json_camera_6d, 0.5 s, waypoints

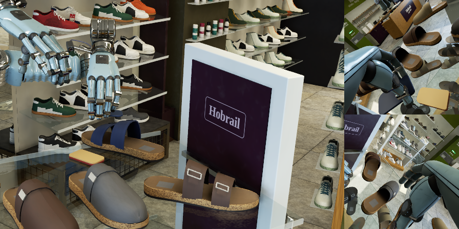R -296 -96 1190, -5 95 32, 83 22 -52, 108, tips 16 23 126, 25 155 127, 7 155 127, -11 156 122, -28 156 103. L -200 -11 1361, -8 95 30, -15 -31 94, 47, tips 16 -57 128, 25 -121 127, 6 -121 127, -11 -120 123, -28 -119 106. Camera 1692, 5 -95 -32
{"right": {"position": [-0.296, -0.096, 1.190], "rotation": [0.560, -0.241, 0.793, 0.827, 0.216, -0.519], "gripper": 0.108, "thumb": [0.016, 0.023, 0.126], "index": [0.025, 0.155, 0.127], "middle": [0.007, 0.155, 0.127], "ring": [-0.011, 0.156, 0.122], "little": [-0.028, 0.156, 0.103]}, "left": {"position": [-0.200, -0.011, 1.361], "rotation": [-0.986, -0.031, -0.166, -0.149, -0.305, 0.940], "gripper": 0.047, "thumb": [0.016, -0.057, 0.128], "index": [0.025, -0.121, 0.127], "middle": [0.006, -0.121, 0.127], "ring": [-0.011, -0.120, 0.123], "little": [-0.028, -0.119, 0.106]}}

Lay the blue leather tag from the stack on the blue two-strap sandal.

{"right": {"position": [-0.296, -0.096, 1.190], "rotation": [0.560, -0.242, 0.793, 0.827, 0.216, -0.518], "gripper": 0.108, "thumb": [0.016, 0.023, 0.126], "index": [0.025, 0.155, 0.127], "middle": [0.007, 0.155, 0.127], "ring": [-0.011, 0.156, 0.122], "little": [-0.028, 0.156, 0.103]}, "left": {"position": [-0.117, -0.006, 1.345], "rotation": [-0.742, 0.114, -0.661, -0.666, -0.241, 0.706], "gripper": 0.032, "thumb": [0.016, -0.063, 0.128], "index": [0.025, -0.116, 0.127], "middle": [0.006, -0.118, 0.127], "ring": [-0.011, -0.118, 0.123], "little": [-0.028, -0.118, 0.106]}}
